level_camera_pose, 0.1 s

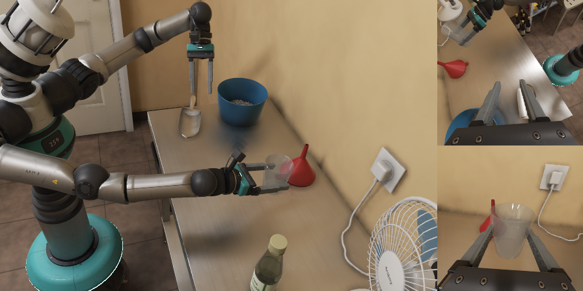R 218 684 653, 90 22 37, 38 0 -93, 70. L -7 592 920, 7 84 -53, -99 11 5, 42. Camera 1634, 5 66 75, 100 -8 0
R554671413590522537538500407070 L498648480507584447401511505042

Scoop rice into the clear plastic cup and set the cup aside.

R554667413590522537538500407064 L498644480
